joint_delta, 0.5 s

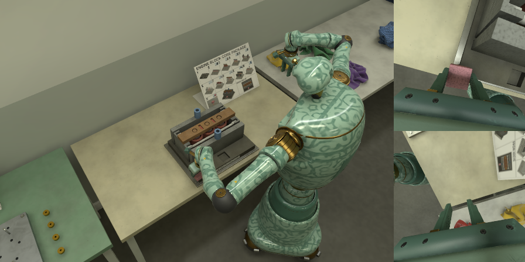R joints 103 76 -79 130 148 -129 32, 346 -328 1107, 1 -1 -100, 93 -36 1, 36. L joints 42 83 -57 123 84 -72 53, 395 381 906, 27 -5 -96, -19 -98 0, 49. Torso joints 350. Base. Camera -204 1007 2221, 45 -48 -76, -76 -65 -4

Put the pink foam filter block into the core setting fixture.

R500500500500500500499500 L556317472598485251765489 B500500500
